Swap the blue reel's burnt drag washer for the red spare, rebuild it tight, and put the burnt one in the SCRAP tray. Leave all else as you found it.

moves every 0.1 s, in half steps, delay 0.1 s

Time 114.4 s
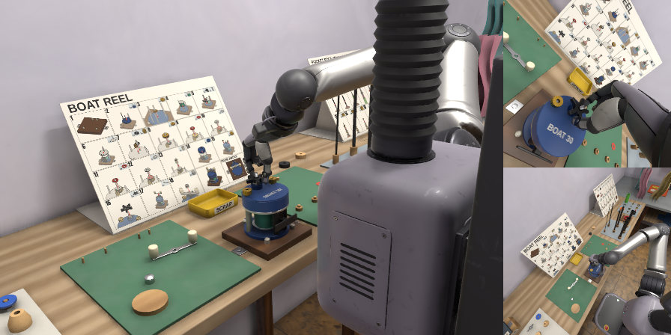C521 R501578446500600499431501572013t513522605i513557605m505537562r491534555e589523445

R494498501501382502500i500499501
R494498501501380502500
R493498499501380502500
R493500499501380502500
R493498499501380502500i500499499
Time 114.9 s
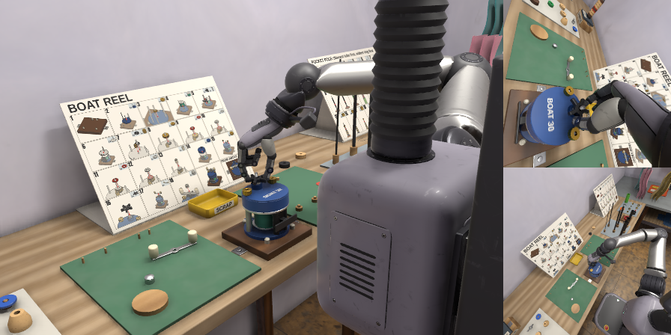C521 R500578446501600499400501491013t512522605i512558606m505537562r491534555e597536448

R494498496501380502500
R493498495501380502500i500499499
R495498494501380502500e415494527
R495498494499380503500i501499500
R496498493498380501500i501499500
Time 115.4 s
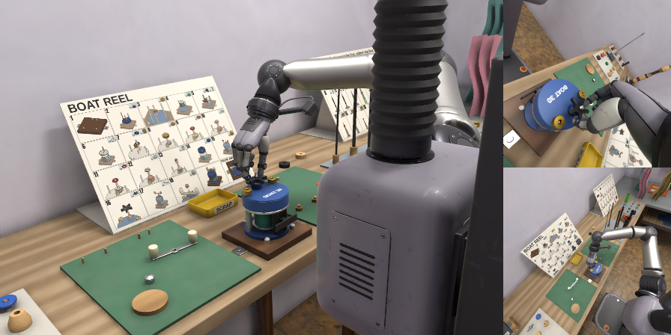C521 R498578446500600501445501417013t513521605i512557605m505537562r491534555e583534453

R498498492500382500500
R498498492500382500500
R501498493500382500500i500498500
R501498493500380500500
R501498493500380500500e424474482
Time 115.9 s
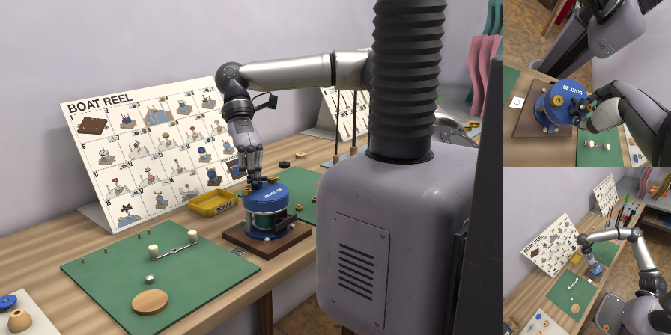C521 R498578445500600500531500405013t512521605i513557606m505537562r491534555e562532455

R502498495500388500500e435450468
R503498496502432499500
R501498497502484499500
R502498499500512500500
hold
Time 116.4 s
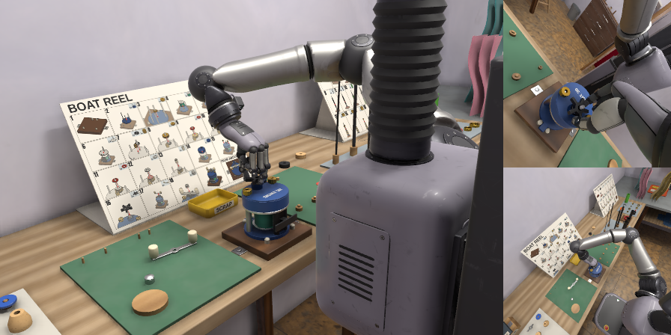C521 R498578444500600500575500434013t512521605i513557606m505537562r491534555e551526451

Ri500499499
hold
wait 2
R499492498
R499484498
R499478498i501500500
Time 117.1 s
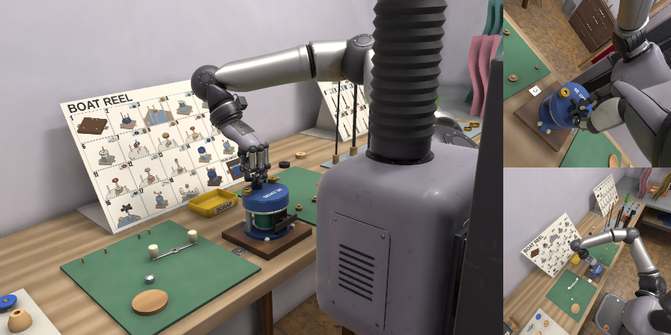C521 R498578444500600500573500431012t512522605i512556605m505537562r491534555e551526451

R499480498500506500500
R500486500502538499500i500501501
R498492501502574499500
R499496503500602500500
R499498503498612501500
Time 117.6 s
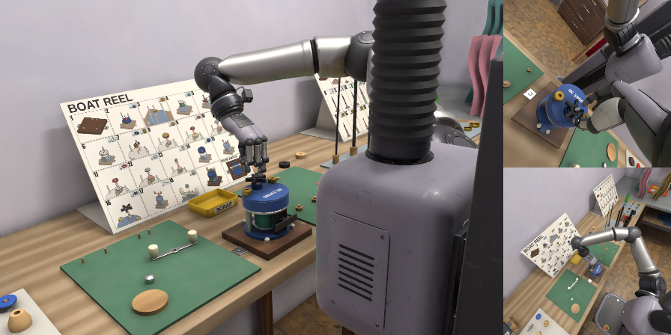C521 R498574444500600501558501419013t512522605i513557606m505537562r491534555e554524450

R499498503498614501500
R499498503500614500500
R501498502500614500500
R501498502500614500500
R503498501498614501500
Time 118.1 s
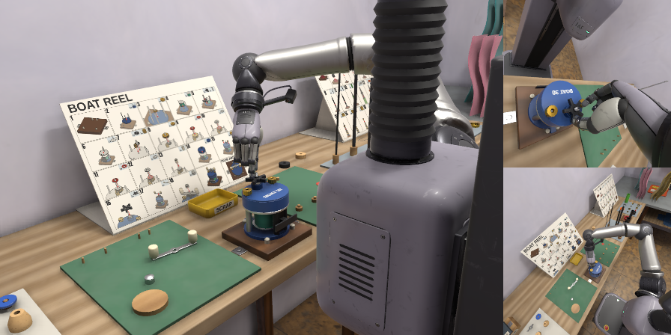C521 R498574445500600501476501403013t512522605i513557606m505537562r491534555e572524451

R503498501498614501500
R502498499498614501500
R502498499500614500500e574494465
R504498498500612500500e562500468
R504498498501612502500e549500473
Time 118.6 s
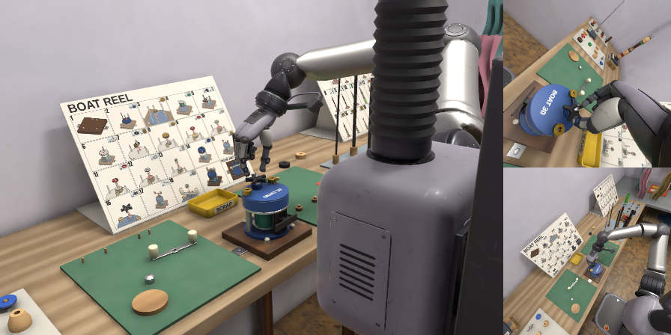C521 R499574446501600500411501455013t512522605i513557606m505537562r491534555e590523444

R503498496499614503500e530492476
R503496496499614503500e512486483
R503498496500616500500e489478492
R501498497500616500500e465474502
R499498498501616502500e443470511
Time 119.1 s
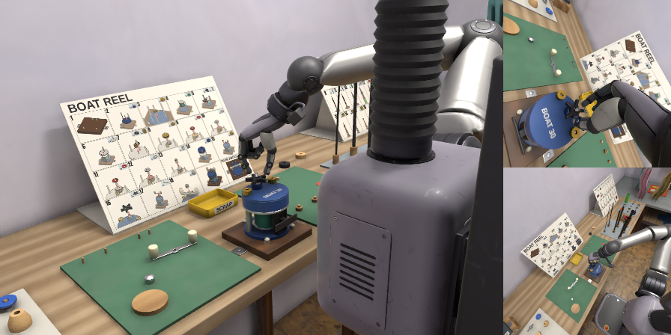C521 R500574446501600500407501537013t512522605i513557606m505537562r491534555e596521440

R499496498501616502500e426472517
R498496496501616502500e409468515
R499500494501610502500e403460502
R497508495503576501500
R500516496
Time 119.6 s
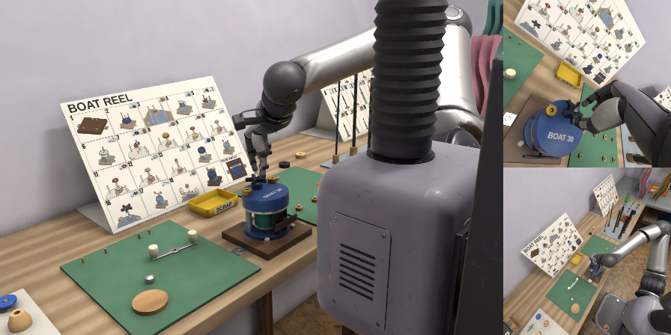C521 R501574445500600499468501595013t512522605i513557606m505537562r491534555e580514442

R501518497500512500500
R502518499500496500500
R498512501500462500500
R496506502500422500500e574558523
R496500502500394500500
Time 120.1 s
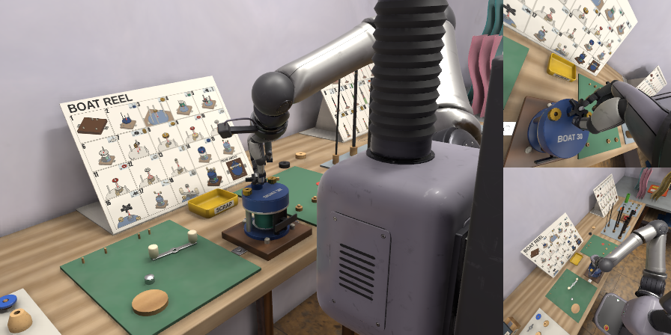C521 R501578445500600500479500598013t512522605i513557606m505537562r491534555e576513442

R497498504500384500500
R495498503500382500500i500499499
R494498501501382502500
R494500501501380502500
R494498501501380502500e517552512
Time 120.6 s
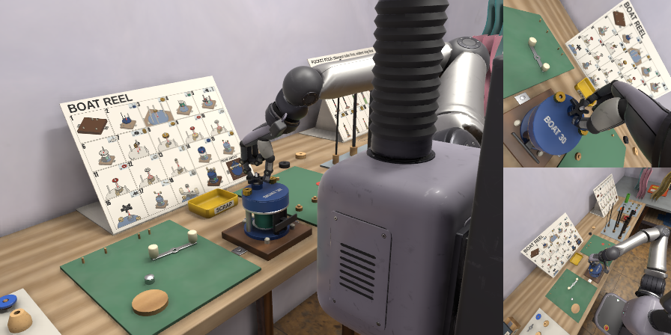C521 R500578446501600499413501550013t512522605i512557605m505537562r491534555e595531446

R494498501501380502500
R493498499501382502500
R495498498501382502500
R494498496501380502500
R494498496499380503500
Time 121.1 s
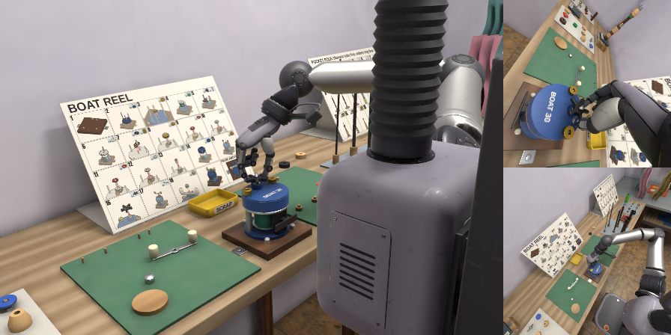C521 R499578446501600500407501464013t513521605i512557605m505537562r491534555e593537450

R495498494499380503500
R495498494499380503500i501499501
R496498493500380500500
R498498492500380500500
R498500492500380500500i500498500e404498506
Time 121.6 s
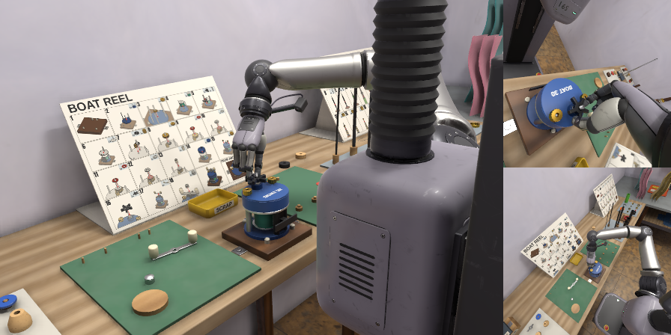C521 R498578446500600500471500404013t513521605i513558606m505537562r491534555e574533454

R501500493500382500500e411502502
R501500493500382500500i500498499
R501498493500382500500e425468480
R502498495500390500500e436444467
R503496496502436499500
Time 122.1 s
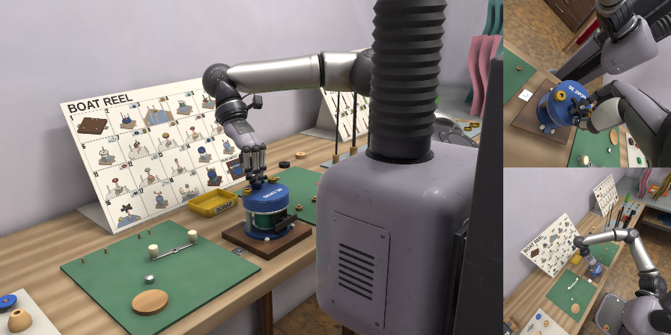C521 R498578444500600499557500418013t512522605i512557605m505537562r491534555e555532454

R501498497502488499500
R500498500500512500500
R500498500500512500500
hold
hold
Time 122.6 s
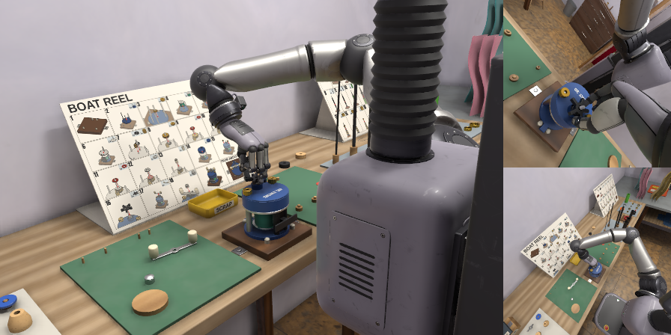C521 R498578444500600500573500432013t512521605i513557605m505537562r491534555e551526451

hold
R500492500
R500484500
R501478497
R501478497500506500500
R499486498500538500500i500501500
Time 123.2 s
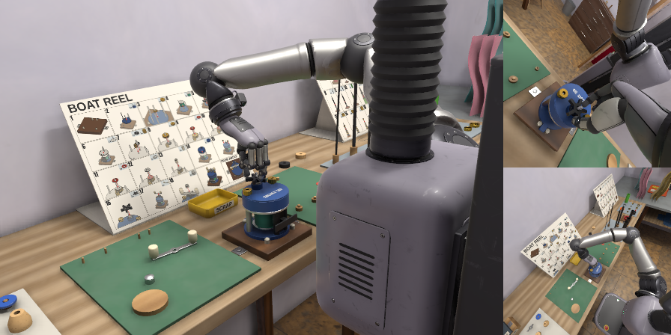C521 R498576444500600500573500431012t512522605i513556605m505537562r491534555e551525451

R498492501500576500500
R499496503500602500500
R499498503500612500500
R499498503500614500500
R499498503500614500500
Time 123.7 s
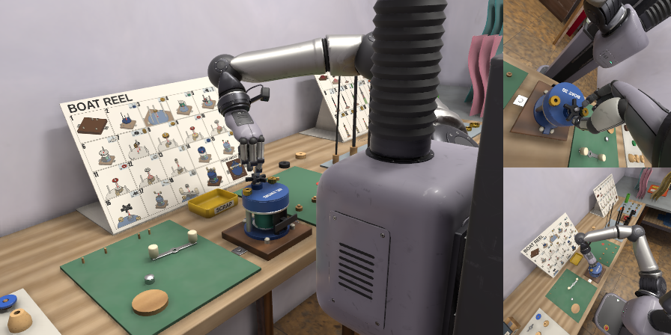C521 R498574445500600500528500404013t512522605i513557605m505537562r491534555e560524451

R501498502500614500500
R501498502498614501500
R503498501498614501500
R503498501498614501500
R502498499500612500500
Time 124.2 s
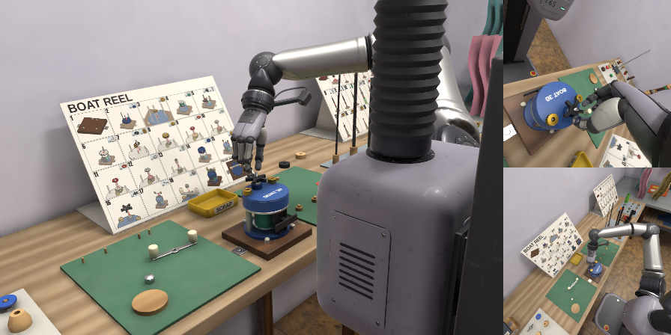C521 R499574446500600500445501417013t512522605i513557605m505537562r491534555e580524449

R502498499500612500500e574496465
R504498498500614500500e562502468
R504498498501614502500e552504474
R503498496501614502500e531496478
R501498497501614502500e511486486
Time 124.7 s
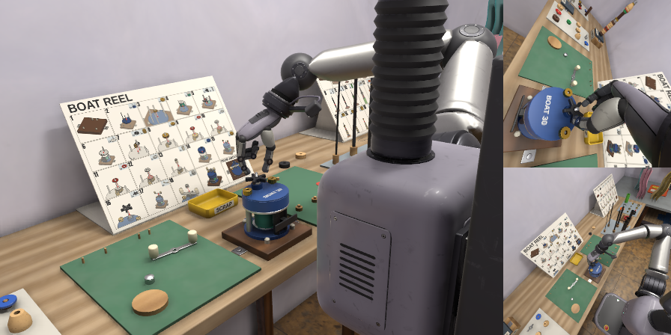C521 R500574446501600500401501487013t512522605i513557605m505537562r491534555e595523442

R501498497501616502500e488480495
R501496497501616502500e468476503
R501498497501616502500e445472510
R501498497501616502500e424468514
R498498496501616502500e407450502
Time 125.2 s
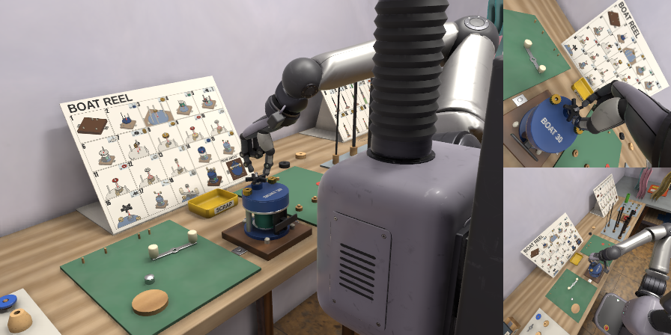C521 R501574445501600500426501567013t512522605i513557605m505537562r491534555e592519441

R497498495501608502500
R497506495501576502500
R500516496
R501520497500514500500
R500518500500496500500
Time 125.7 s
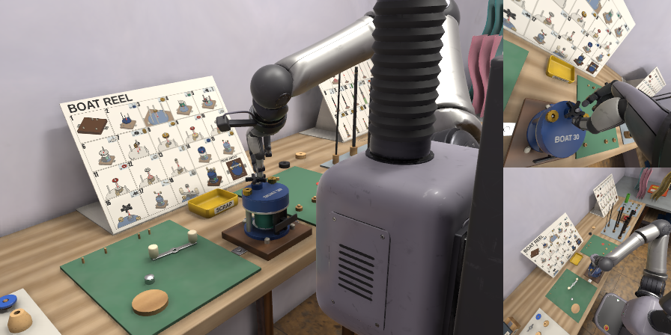C521 R500575445500600500484500599013t512522605i513557605m505537562r491534555e576510440

R498512501500460500500e536530518
R498506501500422500500e576560527
R499500503500394500500
R496498502500384500500
R494498501501382502500
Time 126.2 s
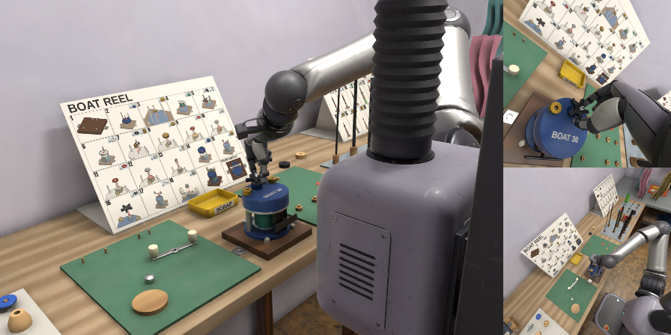C521 R501578445500600499450501587013t512522605i513558605m505537562r491534555e585518444

R494498501501382502500
R494500501501382502500i500499500
R494498501501380502500e516554514
R494498501501380502500i500498500
R494498501501380502500
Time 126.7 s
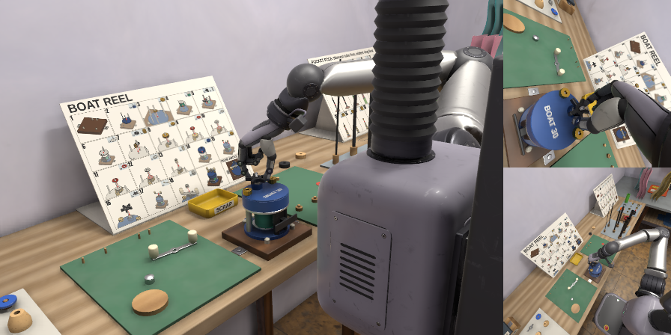C521 R500578446501600499401501516013t512522605i512558605m505537562r491534555e597534447

R493498499501380502500
R494498496501380502500
R493498495501380502500
R495498494501380502500
R495498494499380503500
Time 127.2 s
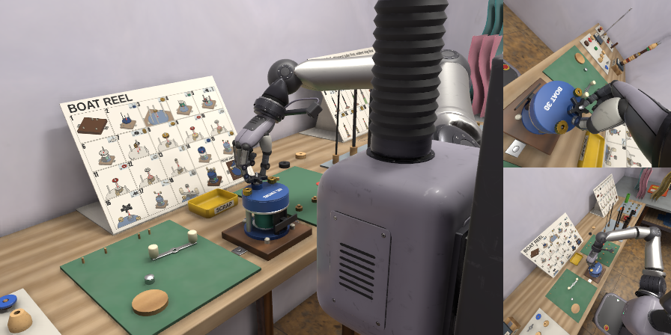C521 R499578446501600500426501433013t513521605i512557605m505537562r491534555e587534452

R496498493498380501500
R498500492500382500500i501498500e401496512
R498500492500382500500e404498506
R501498493500382500500e411498500
R501498493500380500500
